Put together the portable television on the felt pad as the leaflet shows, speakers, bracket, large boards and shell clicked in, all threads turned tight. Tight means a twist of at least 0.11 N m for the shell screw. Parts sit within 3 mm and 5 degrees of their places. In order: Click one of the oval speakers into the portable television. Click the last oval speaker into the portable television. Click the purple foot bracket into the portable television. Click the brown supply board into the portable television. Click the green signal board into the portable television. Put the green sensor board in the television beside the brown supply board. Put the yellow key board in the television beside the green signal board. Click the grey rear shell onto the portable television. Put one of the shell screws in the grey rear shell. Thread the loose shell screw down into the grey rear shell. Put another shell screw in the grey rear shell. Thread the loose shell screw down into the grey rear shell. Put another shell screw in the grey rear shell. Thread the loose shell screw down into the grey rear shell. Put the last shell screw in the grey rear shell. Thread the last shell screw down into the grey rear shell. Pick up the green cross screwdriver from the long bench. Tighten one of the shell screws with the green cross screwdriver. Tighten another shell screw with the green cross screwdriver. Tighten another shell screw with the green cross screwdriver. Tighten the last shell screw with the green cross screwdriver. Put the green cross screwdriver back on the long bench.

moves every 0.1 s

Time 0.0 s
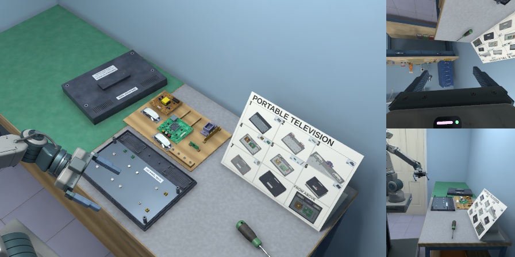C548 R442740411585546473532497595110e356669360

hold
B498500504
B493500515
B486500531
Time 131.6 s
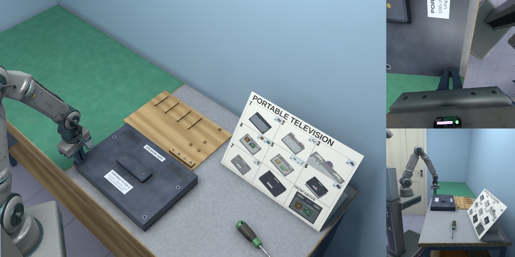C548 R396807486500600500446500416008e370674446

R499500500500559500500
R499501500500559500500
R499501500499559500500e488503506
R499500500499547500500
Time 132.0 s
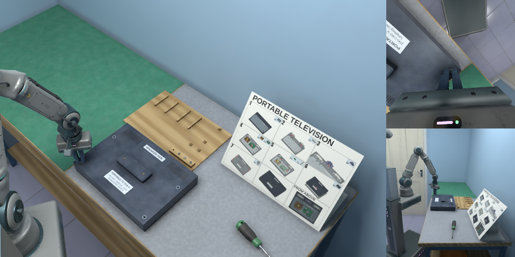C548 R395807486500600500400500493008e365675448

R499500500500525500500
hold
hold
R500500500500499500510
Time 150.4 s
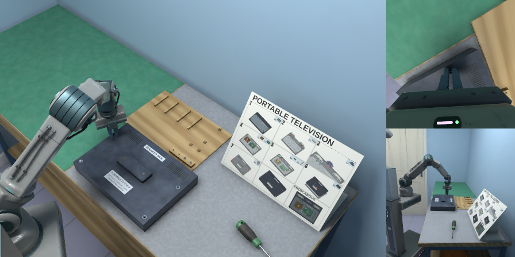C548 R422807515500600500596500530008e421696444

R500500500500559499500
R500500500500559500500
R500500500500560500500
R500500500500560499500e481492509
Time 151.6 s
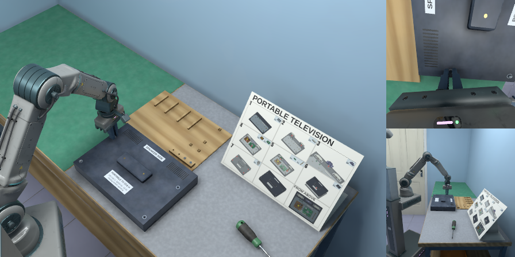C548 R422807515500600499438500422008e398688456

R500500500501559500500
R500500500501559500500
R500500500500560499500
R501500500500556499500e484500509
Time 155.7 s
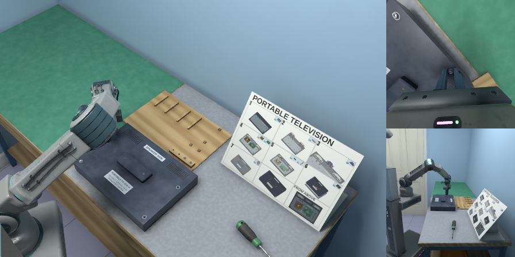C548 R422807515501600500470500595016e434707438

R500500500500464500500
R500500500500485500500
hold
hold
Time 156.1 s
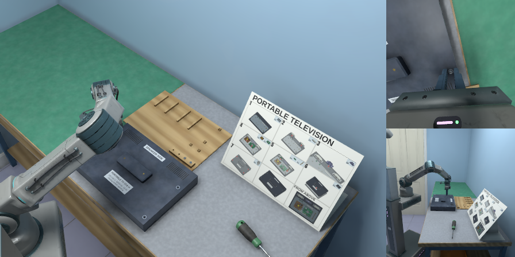C548 R422807515501600500441501580016e437710437

R501500500500501501484
hold
hold
hold
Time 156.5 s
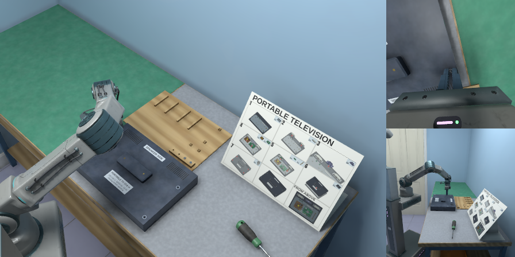C548 R422807515500600499441500581008e437711437

R500500500500504500500
R500500500500523499500
R500500500500545499500
R500500500501557499500e485483506
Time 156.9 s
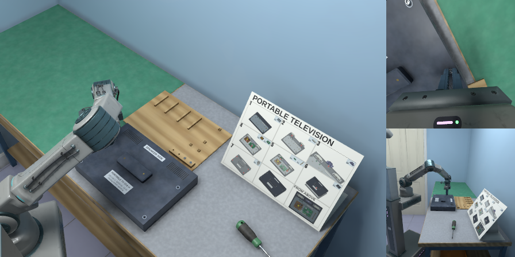C548 R422807515500600500469500595008e434707438

R500500500500559499500
R500500500500560500500
R500500500500560500500e482484508
R500500500500560499500
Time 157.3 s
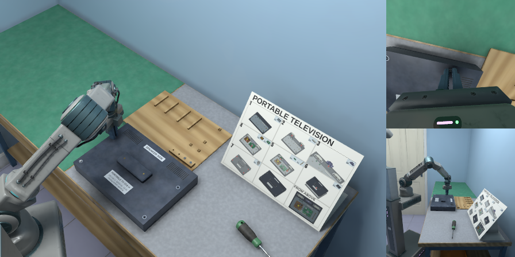C548 R422807515500600500551500586008e427701441

R500500500500560499500e482487508
R500500500500560499500
R500500500500559500500
R500500500500559500500
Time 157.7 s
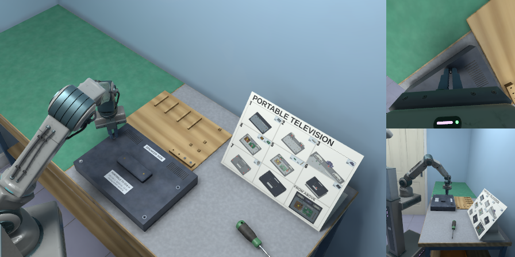C548 R422807515500600500598500519008e419695445

R500500500500560499500e481489509
R500500500500560499500
R500500500500559499500
R500500500500559499500
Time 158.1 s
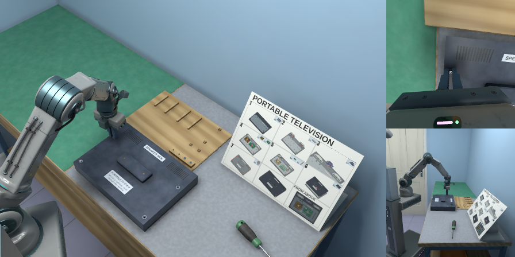C548 R422807515500600500580500439008e411691449

R500500500500560500500e483493509
R501500500501560500500
R501500500501559499500
R501500500500559499500e482496509
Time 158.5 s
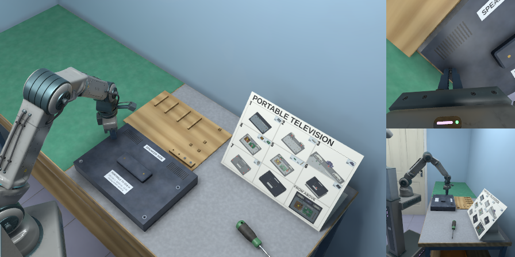C548 R422807515500600500507500400008e404689453

R500500500500560499500
R500500500500560500500
R500500500500559500500
R501500500500559499500e484498509
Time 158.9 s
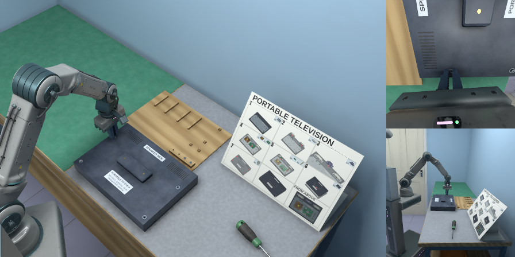C548 R422807515500600500430500428008e396688457

R501500500500560499500
R501500500500560499500
R501500500500556499500
R501500500500536499500
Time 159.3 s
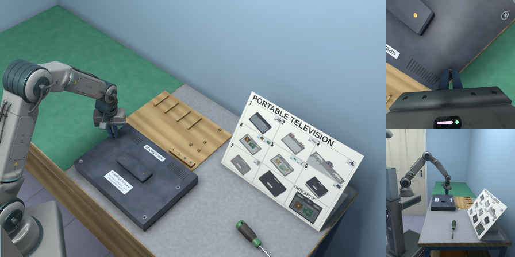C548 R422807515500600499400500503008e389687461

hold
hold
hold
R500500500500500500510
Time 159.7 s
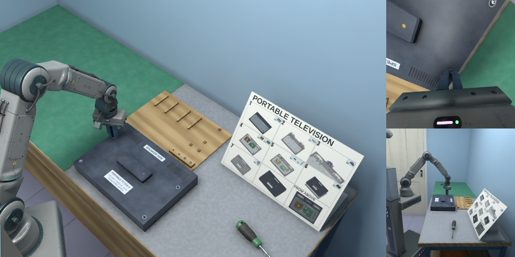C548 R422807515500600499401500516008e388687461

R500500500500500500508
hold
R500500500
R500500500500487500500e507500495
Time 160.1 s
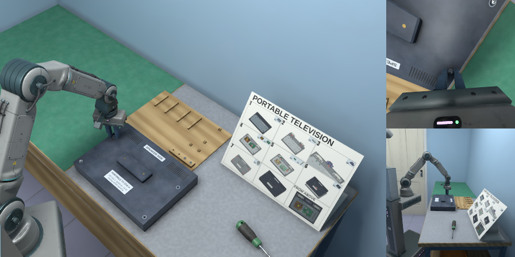C548 R422807515500600499401500515016e388687461

R500500500500465500500
R500500500500448500500
R500500500500441500500
R500500500500440501500e519501490
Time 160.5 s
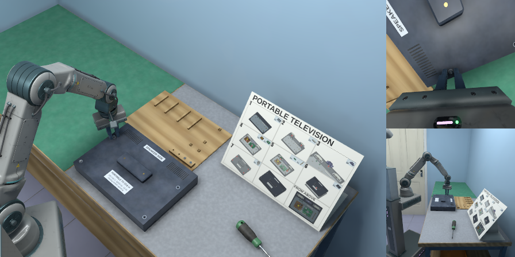C548 R422807515501600500416501445016e393687458

R500500499500440501500
R500500500500440500500e520502489
R499500500500441500500
R500500500499441500500
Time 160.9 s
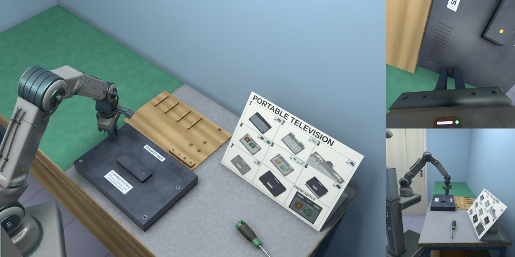C548 R422807515501600500485500401016e401688454

R500500499499441500500
R499500500500440501500e520506490
R500500500500440501500
R501500500500440500500
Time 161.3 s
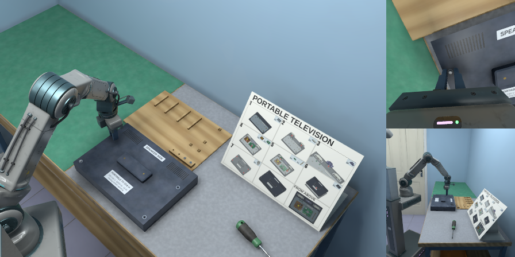C548 R422807515500600500565500424016e409690450

R500501500499441500500e520508490
R499500500499441500500
R500500500500441500500
R500500500500440500500e520511490
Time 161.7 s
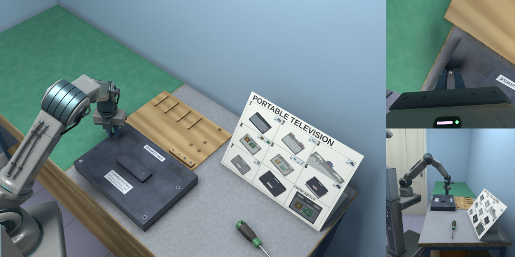C548 R422807515501600500600499497016e416693446

R499501499499440500500
R501500500499441501500
R500500501500441501500e520514490
R499500500500440501500
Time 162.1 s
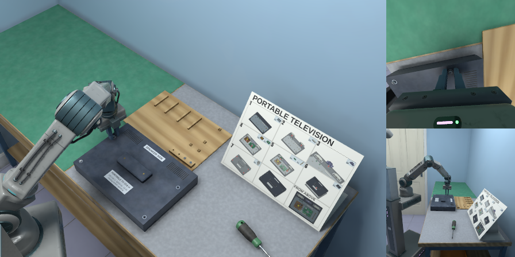C548 R422807515500600500568500573016e424699442

R500500499500440500500
R500500500500440500500e518516492
R500500500500441500500
R500500500500441500500e518519492
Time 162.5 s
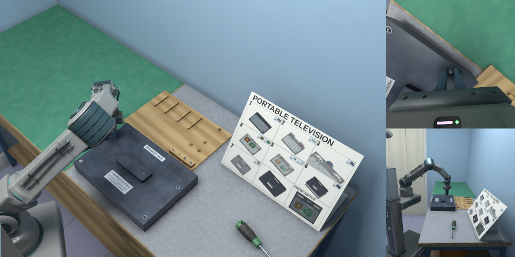C548 R422807515500600500491500600016e432705439

R499500500500440500500
R500501500500453500500
R500500500500476500500
R500500500500493500500
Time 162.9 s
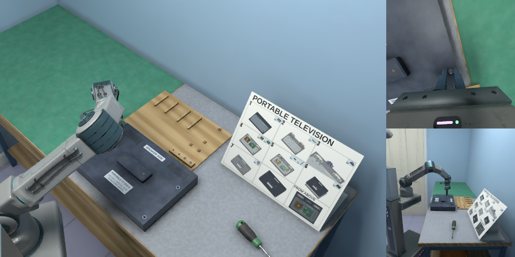C548 R422807515501600500441500581016e436710436

hold
R500500500
R500500500500501500484
hold
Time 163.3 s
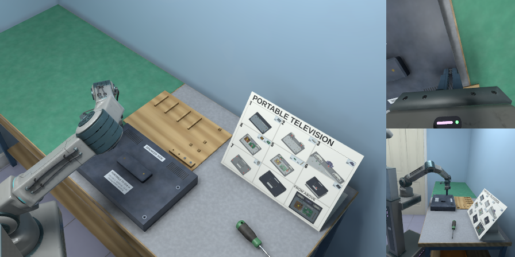C548 R422807515501600500441500581008e436710436

hold
hold
R500500500500512500500
R500500500500535500500e493492504
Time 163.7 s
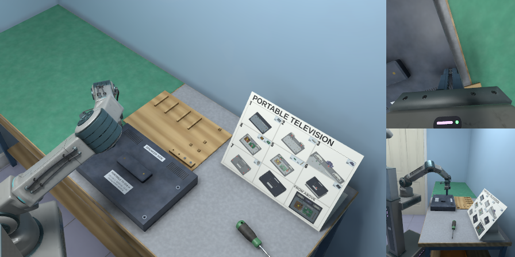C548 R422807515501600500451500587008e436710437

R500500500500552500500
R500500500500559500500
R500500500500560500500e483483508
R500500500500560500500
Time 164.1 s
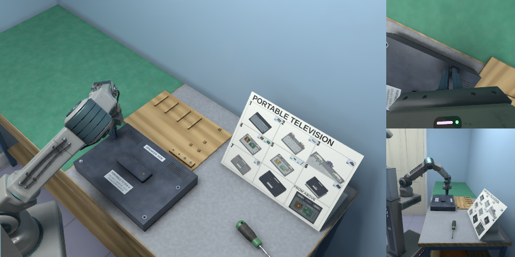C548 R422807515500600500532500595008e430704439

R500500500500559500500
R500500500500559500500e482486509
R500500500500560499500
R500500500500560499500e482488509
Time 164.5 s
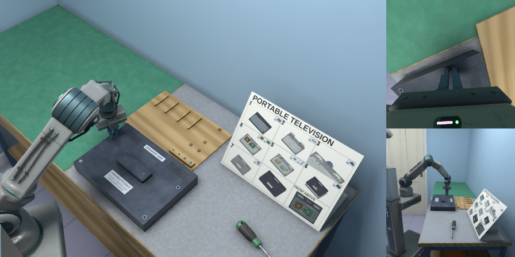C548 R422807515500600500592500539008e422697443

R500500500500560500500
R500500500500559500500
R500500500500559500500
R500500500500560499500e481491510
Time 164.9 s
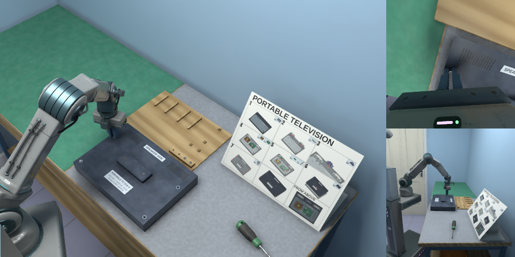C548 R422807515500600500591500458008e414693447

R500500500500560499500
R501500500500559499500
R501500500500559500500
R501500500500560500500e483495509
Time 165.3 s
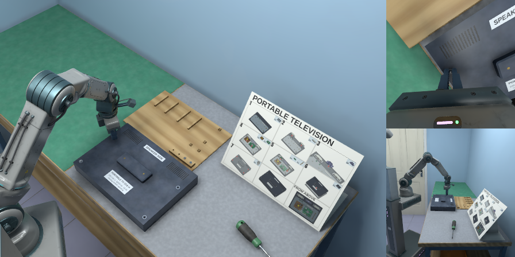C548 R422808515500600500528500404008e407690451

R501500500500560499500
R501500500500560499500
R501500500500559499500e483496509
R501500500500559499500
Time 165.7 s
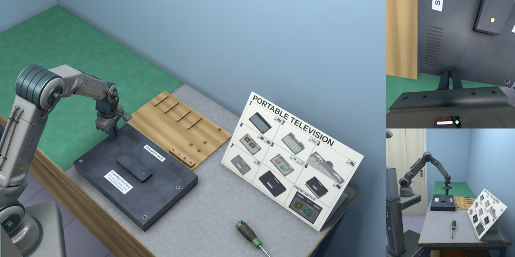C548 R422808515500600500447500415008e400688455

R501500500500559499500
R501500500500560499500
R501500500500560499500e483499509
R501500500500560499500
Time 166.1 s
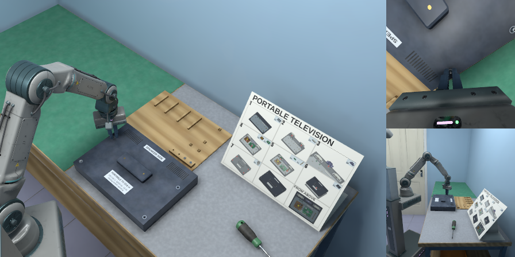C548 R422808515500600500401500484008e392687459

R501500500500547499500
R500500500500524499500
R500500500500507500500
hold
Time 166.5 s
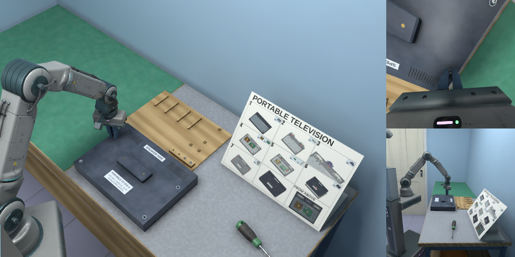C548 R422808515500600500401500516008e389687461

hold
R500500500500499500510
hold
hold
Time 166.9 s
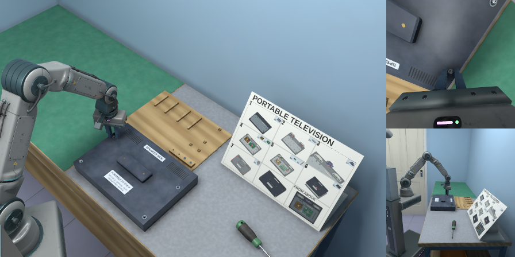C548 R422808515500600500401500515018e389687461

R500500500
R500499500
R500496500
R500492500
R500487500
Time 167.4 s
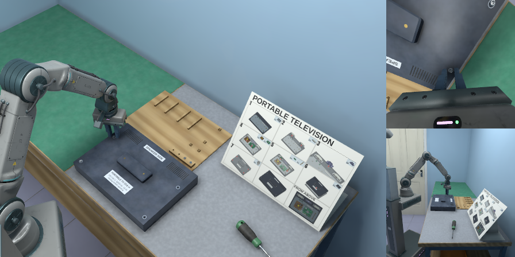C548 R422805515500600500401500515018e388687460

R505484499502497497500
R513484498507492493500
R525485497514485485500
R540486496520476476500
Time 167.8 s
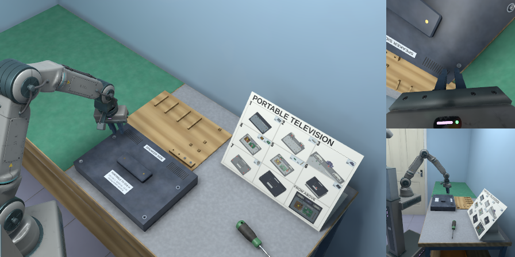C548 R429799514514598515401514501018e386682454

R551486495522470467500
R557486493519468462500
R558487491511468461500
R559490488499468463500
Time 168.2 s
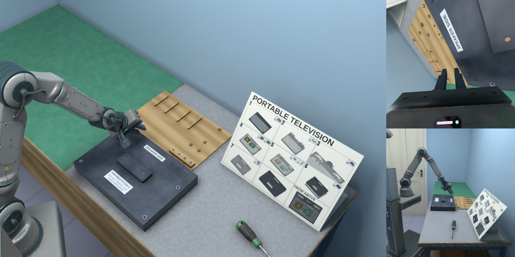C548 R452794511544576548429562468018e387678447

R560496486487469469500e513512514
R559505484475470479500e531513502
R547511484473475489500e543510485
R531509488481484497500e544507472
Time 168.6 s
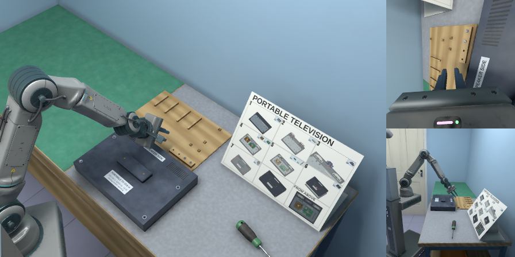C548 R473796505546578543466560427018e398683448

R515507493488491502500e543506465
R509505496491494503500e542508461
R510505496491494503500e540512463
R510505496491494504500e535515470
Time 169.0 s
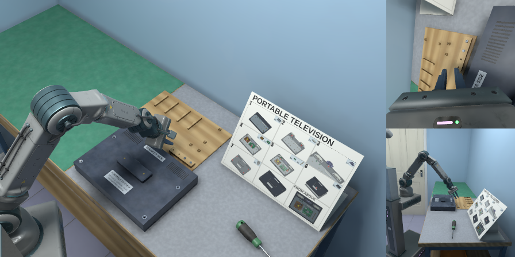C548 R478798503539585536471548417018e415686433

R508505496491493504500
R508506496492493504500
R509506496492493504500
R511507495489492506500
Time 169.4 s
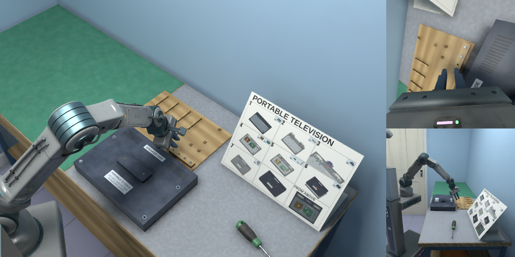C548 R482800501531591528477536409018e425693426

R520514491482485512500
R528520487475478518500
R526519487478478518500
R516512491485483514500
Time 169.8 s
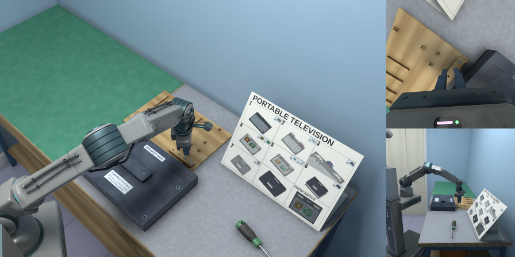C548 R492807497505600505499505400018e441712426

R507504494492491507500
hold
R501501499499499500500
hold
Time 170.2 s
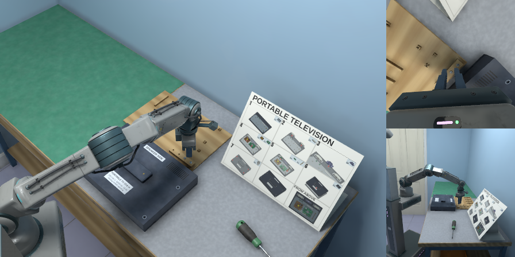C548 R493808496501600500504500400018e444718429

hold
hold
hold
R496503500
R492507500500501501500
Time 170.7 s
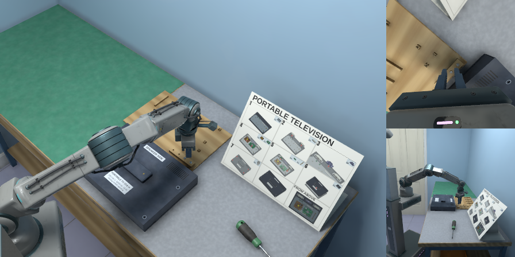C548 R492809496501600500504500400018e444718429

R490513499
R492516499
R495515500
R498511501e503506499
